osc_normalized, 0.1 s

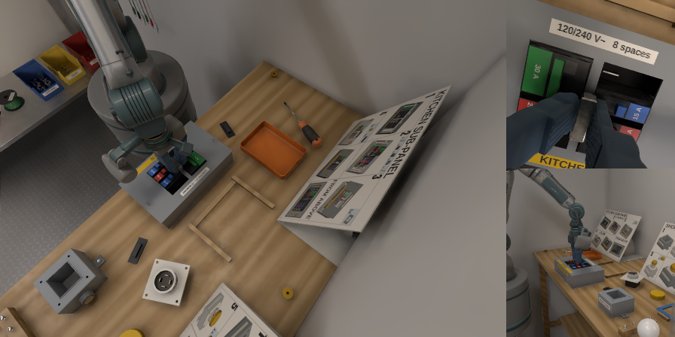R 404 -152 85, 0 0 -100, 3 -100 0, 13. Base. Camera 781 -261 713, -30 34 -89, 76 65 -1

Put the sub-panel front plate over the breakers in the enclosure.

[0.000, 0.000, 0.000, 0.000, 0.000, 0.000, 0.48, 0.000, 0.000, 0.000]
